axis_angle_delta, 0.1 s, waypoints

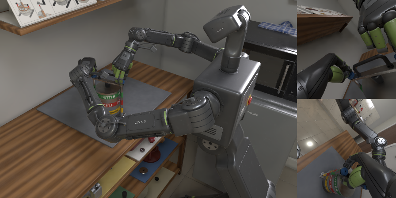R 505 -17 220, 18 2 -98, -9 100 0, 30, tips 15 24 124, 24 69 125, 6 69 125, -10 40 65, -21 39 59. L 655 15 225, 28 -51 -82, -40 71 -58, 0, tips 15 -47 122, 25 -50 126, 6 -51 126, -10 -41 62, -21 -40 56. Base. Camera -190 975 933, 40 -73 -56, -86 -51 5

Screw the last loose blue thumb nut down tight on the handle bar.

right position: 0.0 0.0 -0.2; rotation: 0.00 0.00 1.00 38.8; gripper: 2.2; thumb: 0.0 0.4 0.1; index: 0.0 -0.5 0.0; middle: 0.0 -0.5 0.0; ring: 0.0 0.0 0.1; little: 0.0 0.0 -0.1
left position: 0.1 0.0 -0.6; rotation: 0.17 0.77 -0.61 0.4; thumb: 0.1 -0.1 0.0; index: -0.2 0.5 -0.2; middle: 0.0 0.6 -0.2; ring: 0.0 0.0 -0.1; little: 0.0 0.0 -0.1
base: 0.0 0.0 0.0
